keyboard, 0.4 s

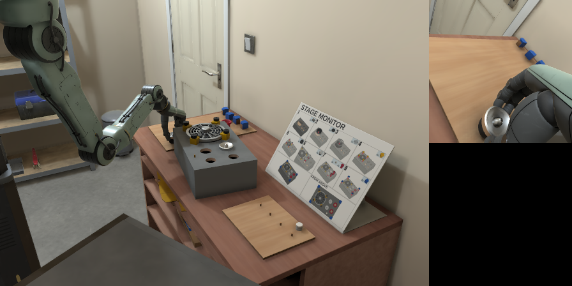R -195 691 1485, 1 100 0, 59 0 81, 46, tips 19 22 149, 31 87 150, 8 87 150, -14 50 68. Base. Camera 747, -1 45 90, 100 2 0

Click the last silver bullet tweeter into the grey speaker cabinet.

> d5 r74 s9 x15 ring 0 1 0
